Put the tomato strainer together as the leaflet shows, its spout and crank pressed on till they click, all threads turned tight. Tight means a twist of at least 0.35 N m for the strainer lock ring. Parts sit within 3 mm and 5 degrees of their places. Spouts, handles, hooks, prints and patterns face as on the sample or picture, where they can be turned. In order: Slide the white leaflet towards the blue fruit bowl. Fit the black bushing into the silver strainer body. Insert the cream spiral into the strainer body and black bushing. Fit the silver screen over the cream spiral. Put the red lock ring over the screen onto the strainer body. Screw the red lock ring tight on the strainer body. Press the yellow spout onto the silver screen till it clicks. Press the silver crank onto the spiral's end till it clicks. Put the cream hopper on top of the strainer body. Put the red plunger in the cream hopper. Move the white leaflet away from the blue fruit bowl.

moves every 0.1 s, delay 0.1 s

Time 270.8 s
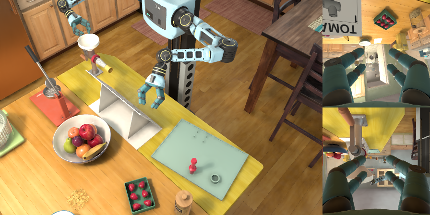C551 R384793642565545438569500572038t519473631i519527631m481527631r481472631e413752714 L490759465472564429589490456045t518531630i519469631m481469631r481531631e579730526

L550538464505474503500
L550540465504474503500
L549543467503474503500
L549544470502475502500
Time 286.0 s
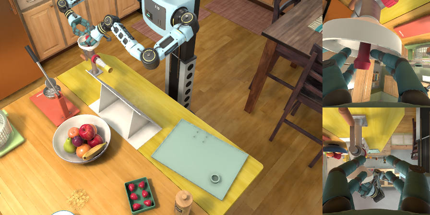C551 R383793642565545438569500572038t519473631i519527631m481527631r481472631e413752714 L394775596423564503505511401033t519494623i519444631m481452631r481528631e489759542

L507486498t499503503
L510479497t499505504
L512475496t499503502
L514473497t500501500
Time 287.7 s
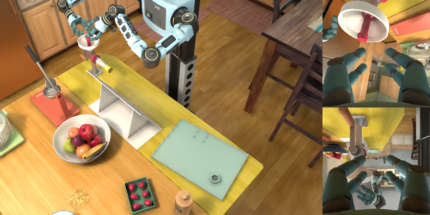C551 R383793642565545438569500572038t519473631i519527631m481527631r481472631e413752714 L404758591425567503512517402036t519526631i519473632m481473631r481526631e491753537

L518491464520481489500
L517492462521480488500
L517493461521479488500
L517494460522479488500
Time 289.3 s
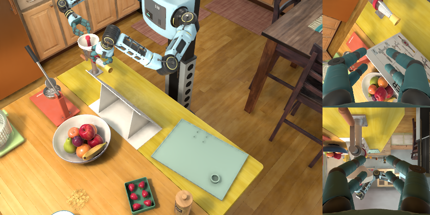C551 R383793642565545438569500572038t519473631i519527631m481527631r481472631e413752714 L427755536462587531592539505036t519526631i519474631m481474631r481526631e510751522

L518505460521479488500e512494494
L517506460521479489500
L517508460521479488500
L517510461521479488500
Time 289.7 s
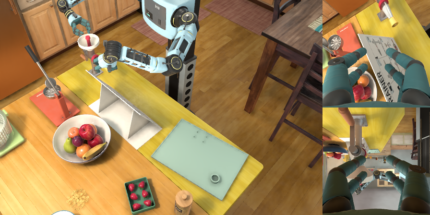C551 R383793642565545438569500572038t519473631i519527631m481527631r481472631e413751714 L432757522465582545591519537036t519526631i519474631m481474631r481526631e515749520

L518510461521479488500
L518511462521480489500
L515512464519481489500
L512514468516484490500
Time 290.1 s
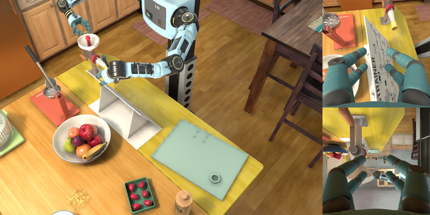C551 R383793642564545438569500572038t519473631i519527631m481527631r481472631e413751714 L437761508464574557580493560036t519526631i519474631m481474631r481526631e516748519

L508515475512488493500
L504515482507492495500
L501513490503495498500
L500509495501498499500
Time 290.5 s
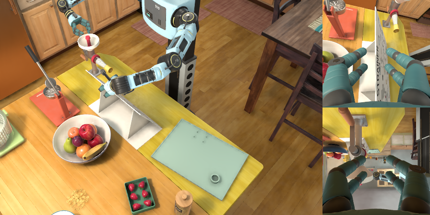C551 R384793642564545438569500572038t519473631i519527631m481527631r481472631e413751714 L439765500462569562570477568036t519526631i519474631m481474631r481526631e513745519

L500505499
hold
L501500501
hold
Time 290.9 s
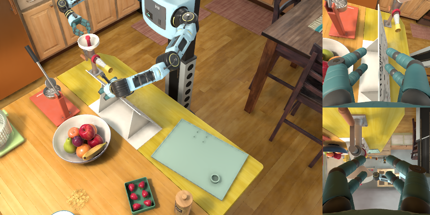C551 R383793642565545438569500572038t519473631i519527631m481527631r481472631e413751714 L439768498462568562568476569036t519526631i519474631m481474631r481526631e511744520

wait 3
L502499502
hold
L502500502
L502500502
hold
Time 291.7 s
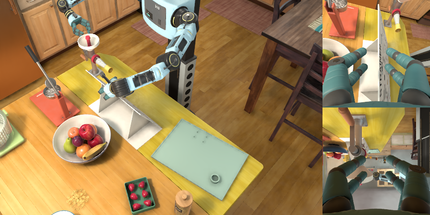C551 R383793642565545438569500572038t519473631i519527631m481527631r481472631e413751714 L439768499462568562568476569036t519526631i519474631m481474631r481526631e512744520

hold
hold
L502501501t500495500i500506500m500505500r500495500
L503503502501500499500
L504507503502500498500t500495500m500505500r500495500
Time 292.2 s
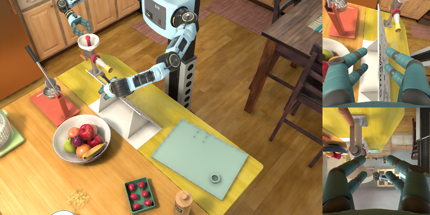C551 R383793642565545438569500572038t519473631i519527631m481527631r481472631e413751714 L439768499462568562568476569031t519524631i519476631m481476631r481524631e512745520

L506510505503500497500t500496499i500507498m500507498r500493498
L507514506504500496500t500488496i500519493m500519494r500481494
L508516507505500495500t500499500i500499500m500500501r500499500
L508518507505500495500m500495502r500504502
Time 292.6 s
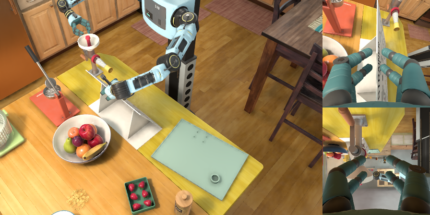C551 R383793642565545438569500572038t519473631i519527631m481527631r481472631e413751714 L440772500464568565567470568010t519515629i519489628m481488628r481512628e512746520

L508518507505500495500t500506502i500491503
L507516507504500496500
L507514506504500496500
L506510505503500497500i500499500r500501500
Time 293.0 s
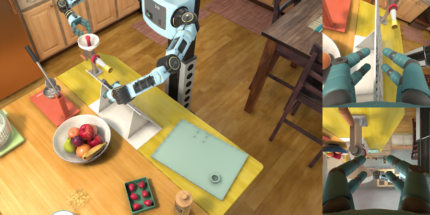C551 R383793642565545438569500572038t519473631i519527631m481527631r481472631e413751714 L442778502468566568565463566022t519520631i519481631m481481631r481519631e512749521

L505506504502500498500
L503503502
hold
hold
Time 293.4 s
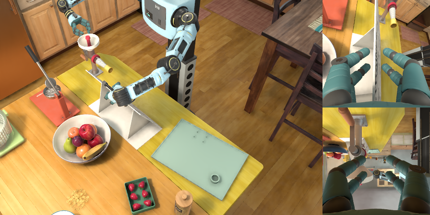C551 R384793642565545438569500572038t519473631i519527631m481527631r481472631e413751714 L443781503470565570564460565024t519520631i519480631m481480631r481520631e512751521

hold
Lt500496500i500505500m500506500r500495500
hold
Lt500496500i500505500r500495500
Lt500496500i500505500m500506500r500495500
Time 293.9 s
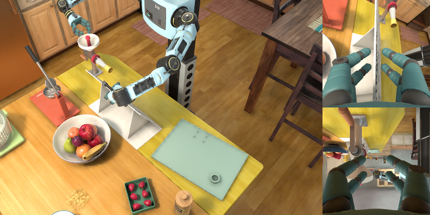C551 R383793642565545438569500572038t519473631i519527631m481527631r481472631e413751714 L443781503470565570564460565018t519517631i519483631m481483631r481517631e512751521

Lt500496500i500505500m500506500r500495500
Lt500496500i500505500m500506500r500495500
Lt500495500i500505500m500506500r500495500
Lt500496500i500505500m500506500r500495500
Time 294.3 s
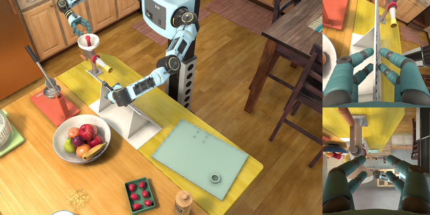C551 R383793642565545438569500572038t519473631i519527631m481527631r481472631e413751714 L443781503470565570564460565008t519513631i519488631m481490631r481511631e512751521

Lt500495500i500505500r500499500
Lt500495500i500500499m500501499
Lt500495500i500500499
Lt500495497i500512494m500512494r500486494
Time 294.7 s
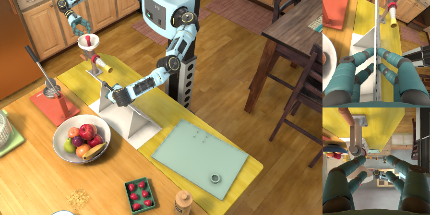C551 R383793642565545438569500572038t519473631i519527631m481527631r481472631e413751714 L443781503470565570564459565001t519508631i519491632m481493632r481511632e512750521

Lt500489493i500523488m500523488r500476488
Lt500484490i500531482m500530481r500471482
Li500529483m500528482
Li500528483
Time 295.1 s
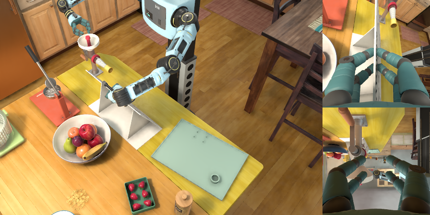C551 R383793642565545438569500572038t519473631i519527631m481527631r481472631e413751714 L443781503470565570564459565000t519506630i519493631m481495631r481508631e512750521

hold
L503499502500500500500
L503498502
L504496503501500499500
L505494504
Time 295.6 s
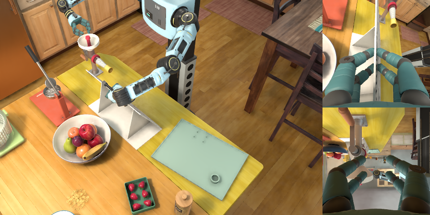C551 R383793642565545438569500572038t519473631i519527631m481527631r481472631e413751714 L443781503470565570564459565000t519506630i519493631m481495631r481508631e512751521

L506491504502500499500
L507490505502500499500
L507490505502500498500i500526484r500472483
L507491504502500498500
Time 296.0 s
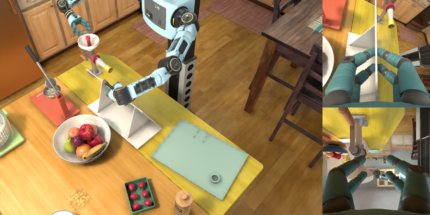C551 R383793642565545438569500572038t519473631i519527631m481527631r481472631e413751714 L445778504471564571563457564000t519506630i519494630m481495631r481508631e514751521

L505492503
L504494502
hold
hold
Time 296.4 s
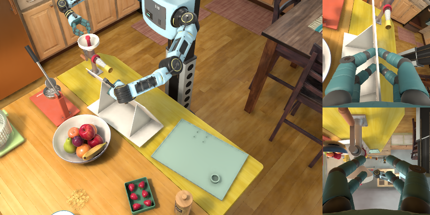C551 R384793642565545438569500572038t519473631i519527631m481527631r481472631e413751714 L446776505472564572563455564000t519507630i519494630m481495631r481508631e515751520

L502499502501500499500
hold
hold
L504499503e503498498
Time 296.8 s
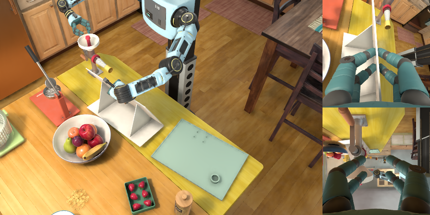C551 R384793642565545438569500572038t519473631i519527631m481527631r481472631e413751714 L446776505472563572562455564000t519507630i519494630m481495631r481508631e515751520

L507498505e509501497
L512498508501501500500e516503496
L516497511502501500500e521505495
L520497516503502500500e526506495
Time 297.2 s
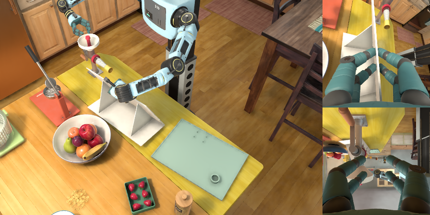C551 R383793642565545438569500572038t519473631i519527631m481527631r481472631e413751714 L448776507473563572562454563000t519507630i519494630m481495631r481508631e518752519

L523497519503502499500e529508496
L525498521503502499500e530510498
L525500522503502499500e530509499
L525501523503502499500e530509501
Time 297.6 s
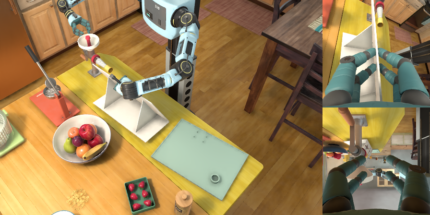C551 R384793642565545438569500572038t519473631i519527631m481527631r481472631e413752714 L454775512474562574563453561000t519507630i519494630m481495631r481508631e529755517

L525503524503502499500
L525503524503502499500
L524503524
L521504520502502500500
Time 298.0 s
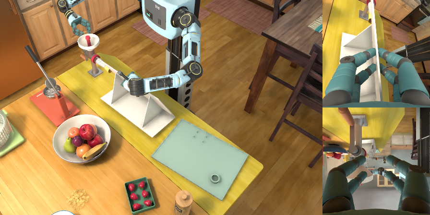C551 R384793642565545438569500572038t519473631i519527631m481527631r481472631e413752714 L463776521476560577564450559000t519507630i519494630m481495631r481508631e541758518

L517505516502502500500
L512506511
L507507507t500483490i500525485
L504507503
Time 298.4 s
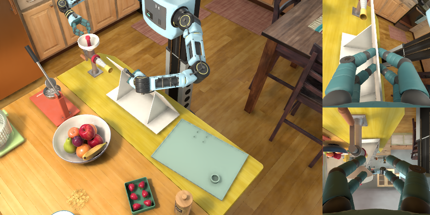C551 R384793642565545438569500572038t519473631i519527631m481527631r481472631e413752714 L469778527478559578565450556000t519507630i519494630m481495631r481508631e549759519

L502506501
L501504500501500499500
L501503501
hold
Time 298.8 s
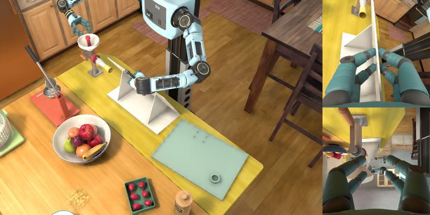C551 R384793642565545438569500572038t519473631i519527631m481527631r481472631e413752714 L470780527478558578565449556000t519507630i519494630m481495631r481508631e549760519

hold
hold
hold
L502500501
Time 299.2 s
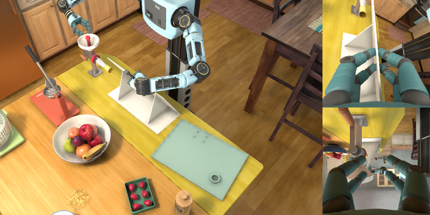C551 R384793642565545438569500572038t519473631i519527631m481527631r481472631e413752714 L470781527478558579565448556000t519507630i519494630m481495631r481508631e549760519

Lt500487493i500519490m500521488r500478488
L502500501t500495498i500507497m500507497r500492497
L502500501499500501500t500501500i500499500m500499500r500501500
Lt500503500i500497500m500497500r500503500
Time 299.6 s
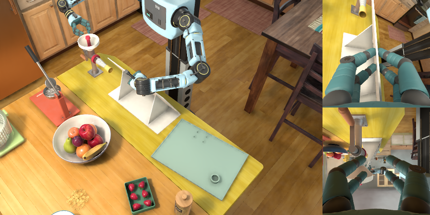C551 R384793642565545438569500572038t519473631i519527631m481527631r481472631e413752714 L470781527478558579565448556000t519507630i519494631m481495631r481509631e549760519

Lt500505500i500495500m500495500r500505500
L501499501500500500500t500518500i500482499m500480499r500517499
Lt500520500i500478499m500476499r500520499
Lt500515500i500483500m500482500r500515499
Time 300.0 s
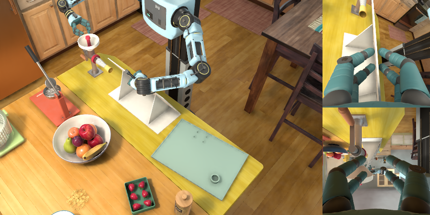C551 R384793642565545438569500572038t519473631i519527631m481527631r481472631e413752714 L470781527478558578565449556012t519515631i519487631m481488631r481515632e550760519

hold
hold
Lr500501500
hold
hold
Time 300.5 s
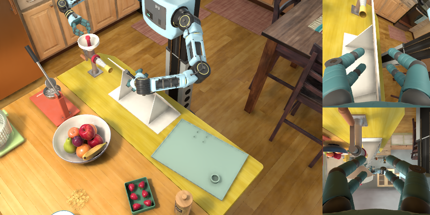C551 R384793642565545438569500572038t519473631i519527631m481527631r481472631e413752714 L470781527478558578565449556043t519530631i519470631m481470631r481530631e550760519

Lt500500501
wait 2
L501499501
L500496500
L499493498499500501500
L497487496498500502500
L495482494497500504500
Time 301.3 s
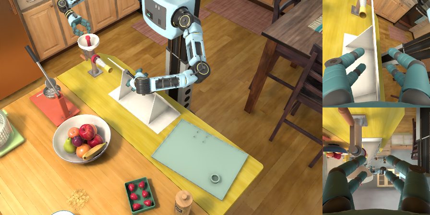C551 R384793642565545438569500572038t519473631i519527631m481527631r481472631e413752714 L469780527478558578565449556043t519530631i519470631m481470631r481530631e549760519

L494475492495500505500
L494470492493500507500
L496464495490500509500
L500460500488500511500
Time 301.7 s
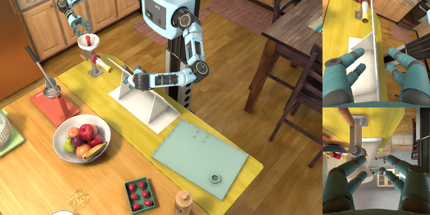C551 R384793642565545438569500572038t519473631i519527631m481527631r481472631e413752714 L467772524475561575568456559043t519530631i519470631m481470631r481530631e547757518

L504460504487500513500
L507463506488500513500
L507472506490500510500
L505481504493500507500
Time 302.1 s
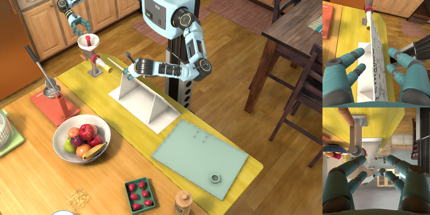C551 R384793642565545438569500572038t519473631i519527631m481527631r481472631e413752714 L467759525465568565573476564043t519530631i519470631m481470631r481530631e550753517

L503490503
hold
hold
hold
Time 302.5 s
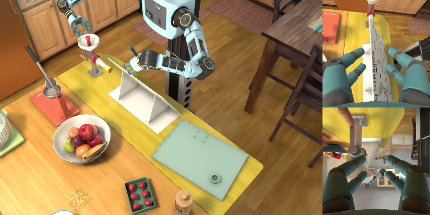C551 R384793642565545438569500572038t519473631i519527631m481527631r481472631e413752714 L468754526461569561574484565043t519530631i519470631m481470631r481530631e553751517

hold
hold
hold
hold
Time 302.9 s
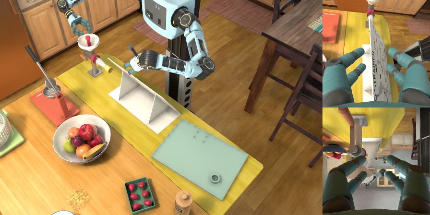C551 R384793642565545438569500572038t519473631i519527631m481527631r481472631e413752714 L468754526461569561574484565043t519530631i519470631m481470631r481530631e553751517

hold
hold
hold
hold
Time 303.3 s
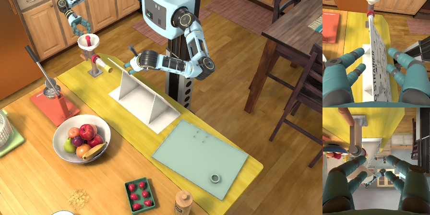C551 R384793642565545438569500572038t519473631i519527631m481527631r481472631e413752714 L468754526461569561574484565043t519530631i519470631m481470631r481530631e553751517

done
